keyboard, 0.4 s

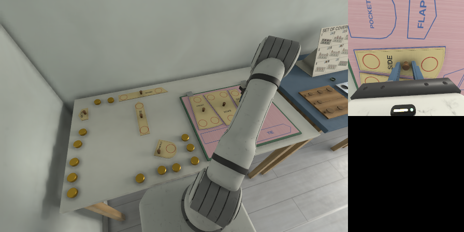R 416 690 650, -1 100 0, 41 0 -91, 30. Base. Camera 718, 0 78 62, 100 0 0

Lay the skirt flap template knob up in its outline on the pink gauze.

> a4 r26
